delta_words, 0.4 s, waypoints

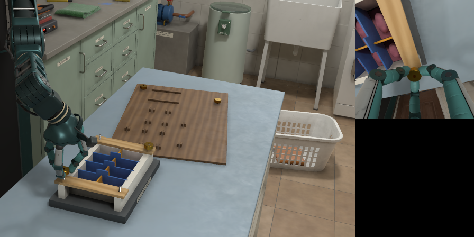R -240 698 1098, -4 100 3, -89 -2 -46, 19, tips 0 -18 151, 15 9 151, -15 9 151. Base. Camera 800, 3 44 90, 100 -8 0

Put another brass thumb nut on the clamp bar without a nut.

R right 2 up 1 away 3 tipaway 0 close 15t500523487i481480485m517482487 B500500500
